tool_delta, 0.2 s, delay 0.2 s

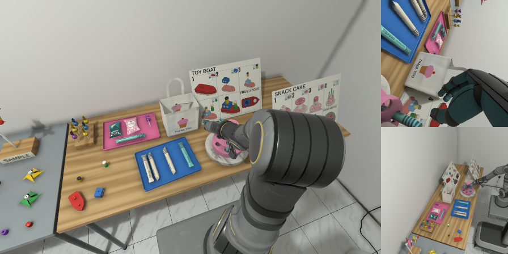R 100 558 501, 26 65 71, -94 -1 35, 23, tips 13 22 104, 18 57 105, 3 58 105. Base. Camera 775, 0 75 66, 100 0 0

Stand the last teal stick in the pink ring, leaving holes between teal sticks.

R502557500525537538501t500500500i500500500m500500500 B500500500
